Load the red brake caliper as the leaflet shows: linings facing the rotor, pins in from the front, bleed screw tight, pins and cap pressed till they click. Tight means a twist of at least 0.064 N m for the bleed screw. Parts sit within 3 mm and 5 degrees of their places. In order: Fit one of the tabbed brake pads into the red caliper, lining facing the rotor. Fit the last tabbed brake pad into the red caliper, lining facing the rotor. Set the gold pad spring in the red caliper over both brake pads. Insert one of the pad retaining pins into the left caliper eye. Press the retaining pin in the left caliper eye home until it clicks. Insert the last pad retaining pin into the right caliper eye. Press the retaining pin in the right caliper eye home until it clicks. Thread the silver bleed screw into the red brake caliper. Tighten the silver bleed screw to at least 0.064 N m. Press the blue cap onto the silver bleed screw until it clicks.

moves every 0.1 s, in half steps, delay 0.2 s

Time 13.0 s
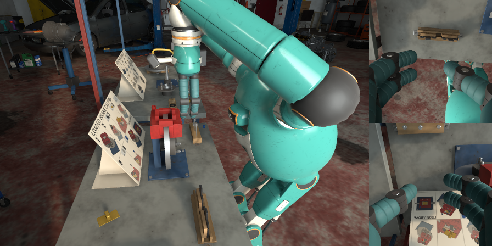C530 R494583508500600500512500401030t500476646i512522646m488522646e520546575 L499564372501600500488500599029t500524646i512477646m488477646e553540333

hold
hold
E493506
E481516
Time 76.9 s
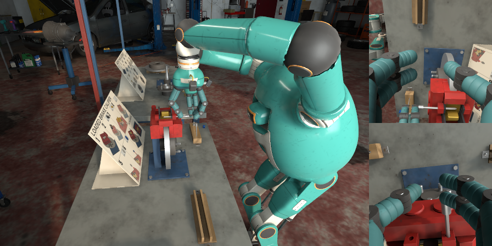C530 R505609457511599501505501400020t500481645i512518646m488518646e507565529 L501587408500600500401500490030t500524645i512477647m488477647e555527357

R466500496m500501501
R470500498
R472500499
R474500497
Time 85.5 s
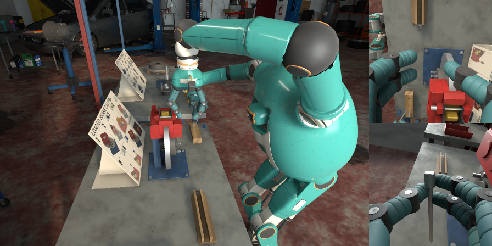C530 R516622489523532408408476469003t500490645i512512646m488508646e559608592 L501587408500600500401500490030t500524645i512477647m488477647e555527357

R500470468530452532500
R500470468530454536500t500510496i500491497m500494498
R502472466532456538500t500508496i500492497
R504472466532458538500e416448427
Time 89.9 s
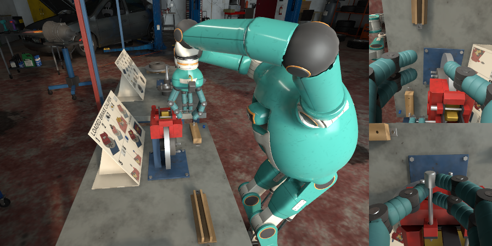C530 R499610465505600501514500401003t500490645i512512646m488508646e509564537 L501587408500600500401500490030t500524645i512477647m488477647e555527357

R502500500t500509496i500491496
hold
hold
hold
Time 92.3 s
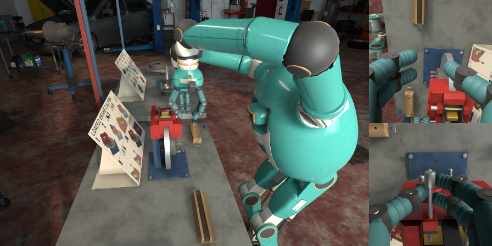C530 R497610465505600500514500401002t500490645i512511646m488507646e509565536 L501587408500600500401500490030t500524645i512477647m488477647e555527357

Rt500508497i500492497m500495498
Rt500502499i500498499m500498499
Rt500499500i500501500m500501500
Rt500498500i500502500m500502500
Rt500497500i500503500m500503500
Rt500495500i500504500m500505500
Rt500495500i500504500m500506500
Ri500501500
hold
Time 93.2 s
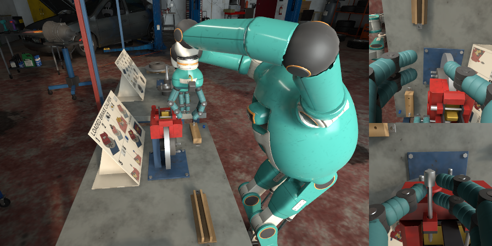C530 R497610465505600500514500401011t500485646i512515647m488512646e509565536 L501587408500600500401500490030t500524645i512477647m488477647e555527357

hold
R504500500t500498500i500502500m500503501
R516500502
R530498506
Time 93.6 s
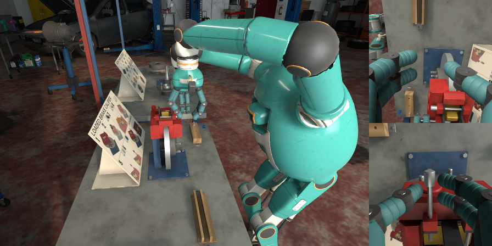C530 R497610465505600500514500401016t500483646i512516647m488516646e509565537 L501587408500600500401500490030t500524645i512477647m488477647e555527357

R541498507m500501500
R547498510
R536498517
R519500523
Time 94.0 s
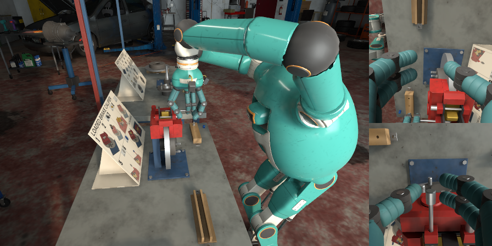C530 R506610466505600500515500401020t500481646i512518647m488518647e510564539 L501587408500600500401500490030t500524645i512477647m488477647e555527357

R504500519
R492500513
R491500507
hold
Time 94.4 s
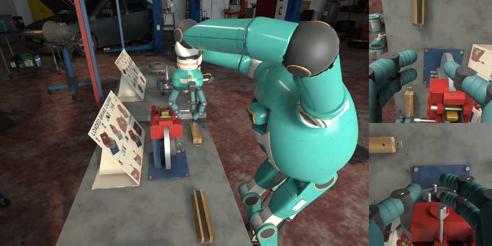C530 R507609470505600500514499401020t500481646i512518647m488518647e511564543 L501587408500600500401500490030t500524645i512477647m488477647e555527357

hold
R498500500
R490500499
R480500498
R470500496
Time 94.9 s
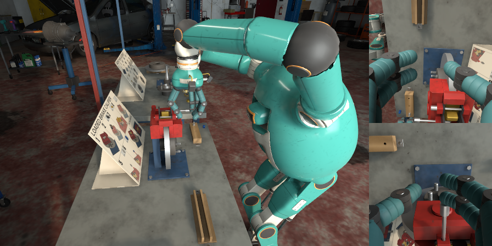C530 R507609470505600500515499401020t500481646i512518647m488518647e511564543 L501587408500600500401500490030t500524645i512477647m488477647e555527357

R462500495 L498500500
R458502495
R460502495
R466500496
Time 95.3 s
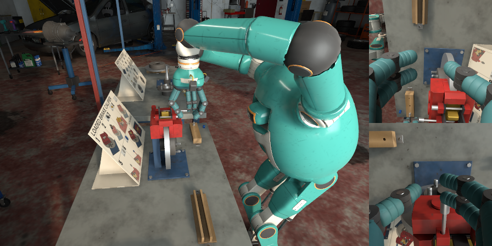C530 R502609470506600500515500401020t500481646i512518647m488518647e510565541 L501587409500600500401500490030t500524645i512477647m488477647e555527357

R470500496
R472500497
R474500497
R480500498
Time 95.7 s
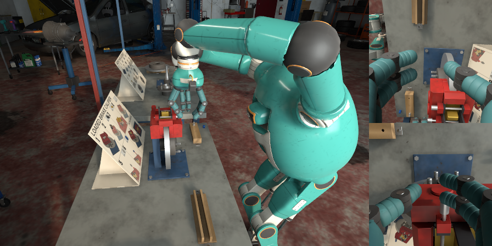C530 R497610469506600501515500401020t500481646i512518647m488518647e510566540 L501586408500600500401500490030t500524645i512477647m488477647e555527357

Rm500501500
hold
hold
R508498501e505490511
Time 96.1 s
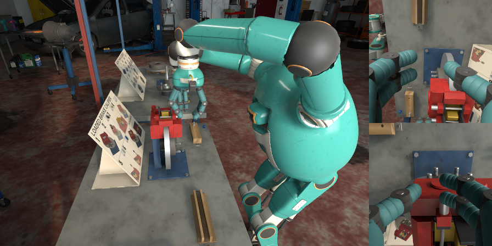C530 R495610469506600501516500401020t500481646i512518647m488518646e509566539 L501586409500600500401500490030t500524645i512477647m488477647e555527357

R529496508t500498500i500502500m500503500
R552498520500496502500m500504500
R566506536500486502500m500502500
R559522564500476500500
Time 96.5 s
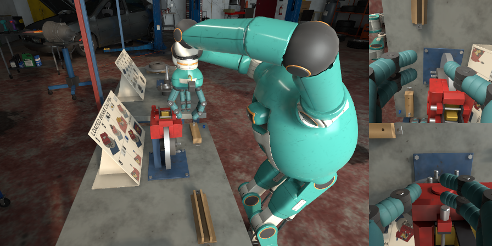C530 R501609471505600500516500401022t500480646i512519647m488520646e511564543 L501587408500600500401500490030t500524645i512477647m488477647e555527357

R542538588500468500500
R526548600500462500500
R514552600500458500500e557518598
R506554599500456502500
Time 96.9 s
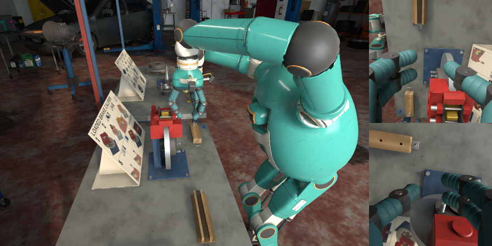C530 R511616488503600501538500408024t500479646i512520647m488521646e518568561 L501587408500600500401500490030t500524645i512477647m488477647e555527357

R502558597500454502500
R499562595500454502500
R495566594500454502500
R493570590500456502500
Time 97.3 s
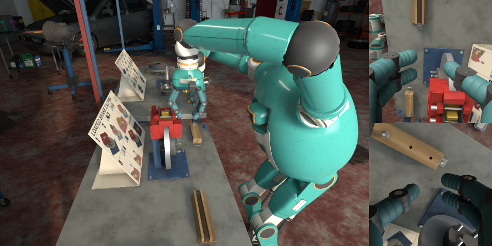C530 R513629509501600501567500426024t500479646i512520647m488521646e535571580 L501587408500600500401500490030t500524645i512477647m488477647e555527357

R492574584500458502500
R491578571500464502500
R491578557500472502500
R494564535500480500500
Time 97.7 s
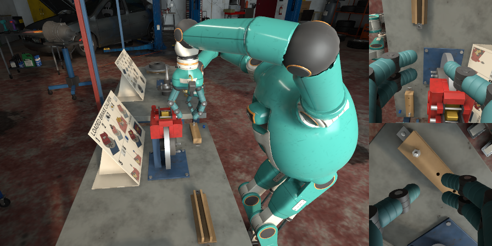C530 R511646528500600500587500450024t500479646i512520647m488520646e549572590 L501587408500600500401500490030t500524645i512477647m488477647e555527357

R496544516500488500500
R498522504
R500506500
hold
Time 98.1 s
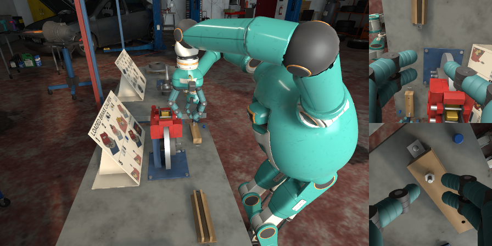C530 R511656533500600500591500459024t500479646i512520647m488520646e551574591 L501587408500600500401500490030t500524645i512477647m488477647e555527357

hold
R496510501t500502500i500499500m500499500
R494522503498498500500t500506498i500496499m500496499
R496528501t500502500i500498500m500499500
R496528501t500505498i500496499m500496499e492508497
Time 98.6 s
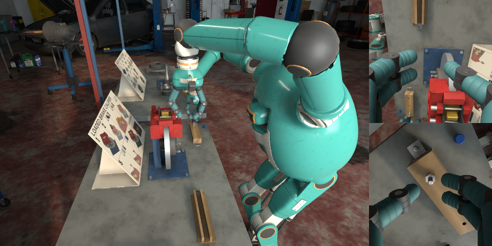C530 R510658533500600500591500459023t500480646i512520647m488520646e550575591 L501587408500600500401500490030t500524645i512477647m488477647e555527357

R498528500t500498501i500500501m500500501
R500524500i500501500
R500514500
R500504500
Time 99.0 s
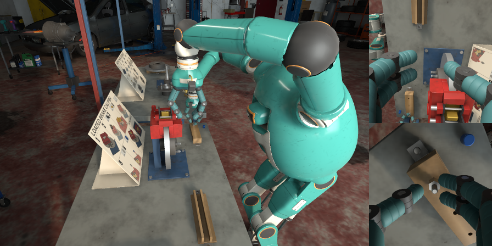C530 R509664533500600499592499460017t500483645i512517646m488518646e549578590 L501587408500600500401500490030t500524645i512477647m488477647e555527357

Rt500504500i500496500m500495500
R500502500t500505500
Rm500494500
Rt500505500i500495500m500494500
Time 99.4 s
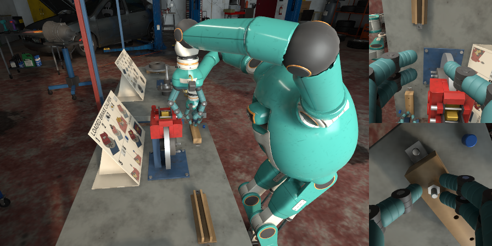C530 R509665533500600500592500460015t500484645i512516646m488516647e549578590 L501587408500600500401500490030t500524645i512477647m488477647e555527357

Rt500505500i500495500m500495500
Rt500505500m500495500
Rt500505500i500495500m500494500
Rt500499500i500500499m500494500
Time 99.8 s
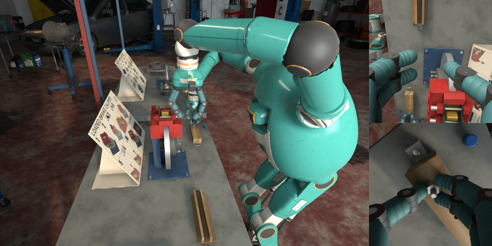C530 R509665533500600500592500460005t500489646i512511647m488510647e549578590 L501587408500600500401500490030t500524645i512477647m488477647e555527357

R502502500500500500500t500503499i500498499m500497499
Rt500508496i500494497m500495497
Rt500514494i500491497m500493496
Rt500514493i500490496m500491495
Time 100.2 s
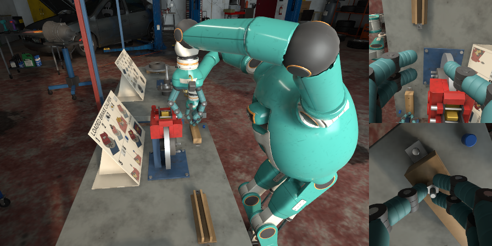C530 R510665533500600500592500460003t500489646i512510646m488508647e549578591 L501587408500600500401500490030t500524645i512477647m488477647e555527357

R500502500
hold
Rt500511495
hold
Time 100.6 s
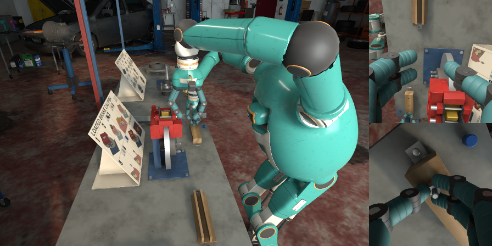C530 R509665533500600500592500460000t500492645i512509646m488508646e549578591 L501587408500600500401500490030t500524645i512477647m488477647e555527357

hold
R500486500
R500468500
R498452498500498500500
R495442491500494500500
R485424478500488500500
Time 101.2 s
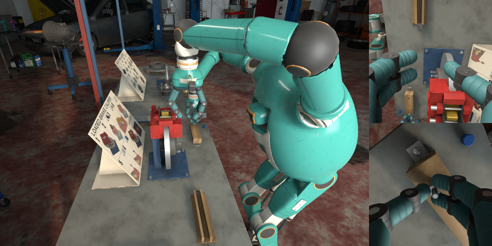C530 R509660533500600500592500460000t500492645i512509646m488508646e550575591 L501587408500600500401500490030t500524645i512477647m488477647e555527357

R474408463500484500500
R468404450500480500500
R463406443500476500500
R457410436500474500500e435492452
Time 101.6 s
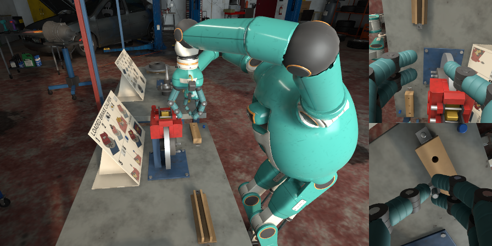C530 R505642527499600499595500469000t500492645i512509646m488508646e545572588 L501587408500600500401500490030t500524645i512477647m488477647e555527357

R454414432500472500500
R452418430502470500500
R452422428502470500500
R449422425500470500500
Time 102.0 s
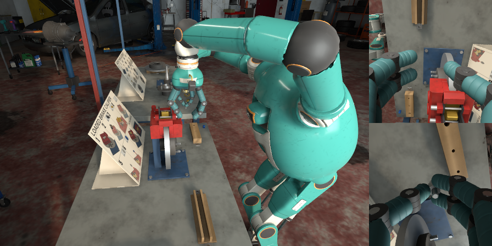C530 R495623513500600499599500489000t500492645i512509646m488508646e531570576 L501587408500600500401500490030t500524645i512477647m488477647e555527357

R449426423500470500500e442474414
R447430421500472500500e452458412
R445434419500472502500e463442407
R444440415500474502500e471446404
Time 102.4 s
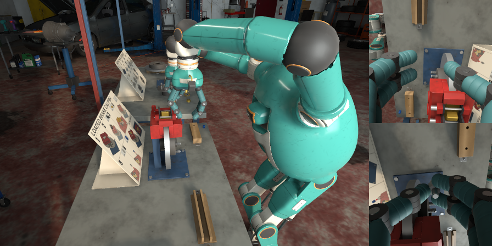C530 R484606497500600500599500513000t500492645i512509646m488508646e517565558 L501587408500600500401500490030t500524645i512477647m488477647e555527357

R442448412500476502500e474462396
R442470414500480502500
R445492421500484502500
R462516447500488502500
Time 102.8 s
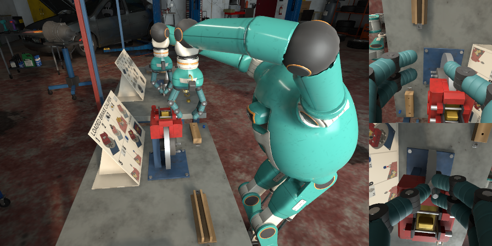C530 R471594478500600500595500531000t500492645i512509646m488508646e511556534 L501587408500600500401500490030t500524645i512477647m488477647e555527357

R481532475500492502500
R493526495
hold
hold
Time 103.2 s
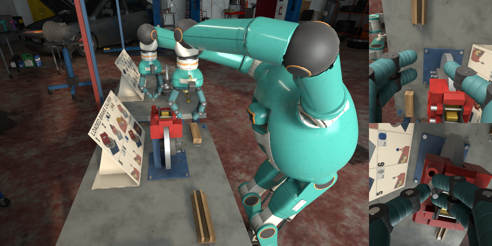C530 R464597468500600500592500539000t500492645i512509646m488508646e509558525 L501587408500600500401500490030t500524645i512477647m488477647e555527357

R500502500
hold
hold
R502502500
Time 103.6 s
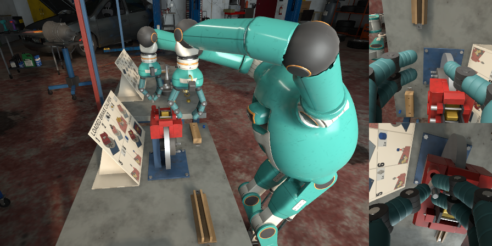C530 R464598468500600500592500539000t500492645i512509646m488508646e509558525 L501587408500600500401500490030t500524645i512477647m488477647e555527357

R502506500
R500510502
R500512502
R500512500
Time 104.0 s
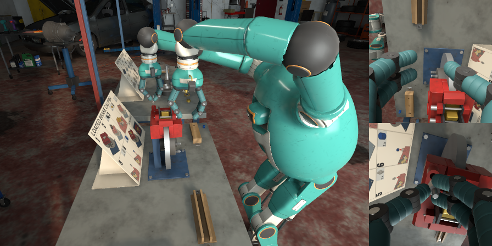C530 R464599469499600500592500539000t500492645i512509646m488508646e508559526 L501587408500600500401500490030t500524645i512477647m488477647e555527357

R500512500
R500512500
R500512500
R500512500
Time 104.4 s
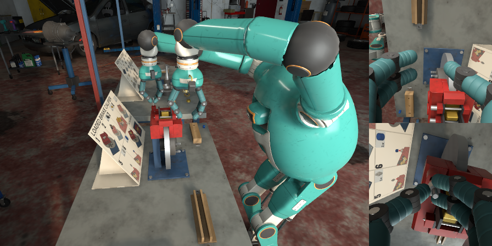C530 R464601469500600500592500539000t500492645i512509646m488508646e508560527 L501587408500600500401500490030t500524645i512477647m488477647e555527357

R500512500
R500510500
R502510500
R500500500
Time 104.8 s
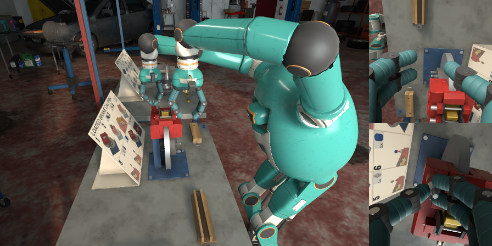C530 R464604469499600500592500539000t500491645i512509646m488507646e508562527 L501587408500600500401500490030t500524645i512477647m488477647e555527357

hold
hold
hold
hold
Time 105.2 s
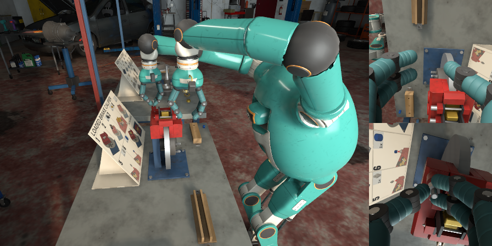C530 R464604469500600500592500539000t500491645i512509646m488507646e508562527 L501587408500600500401500490030t500524645i512477647m488477647e555527357

hold
R500500502498548500500
R500500504498598498500
R500500504500614498500e503494504
R501500504500614500500
R501500504500614500500
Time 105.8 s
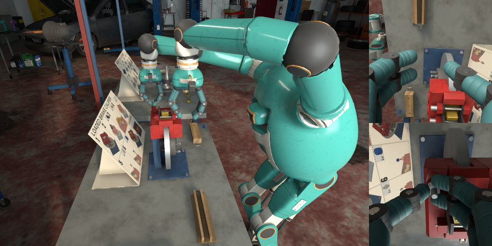C530 R464604469500600499600500493000t500491645i512509646m488507646e508561528 L501587408500600500401500490030t500524645i512477647m488477647e555527357

R501500504500616498500e502494502
R504500502500616498500
R504500502500614500500m500493497
R504500500498614500500e503488506
